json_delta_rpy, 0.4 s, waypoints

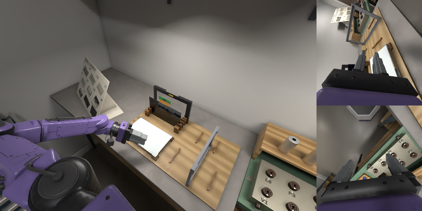R 400 -280 241, 0 0 -100, 57 82 -1, 94. L 362 375 123, 50 -79 -35, -30 21 -93, 24. Base. Camera 112 56 701, 55 50 -67, 67 -74 0

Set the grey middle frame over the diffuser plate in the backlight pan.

{"right": {"position": {"x": 0.0, "y": -0.2, "z": 0.1}}, "left": {"position": {"x": 52.6, "y": -88.2, "z": 62.7}, "rotation": {"roll": 11.6, "pitch": 15.7, "yaw": -21.9}}}
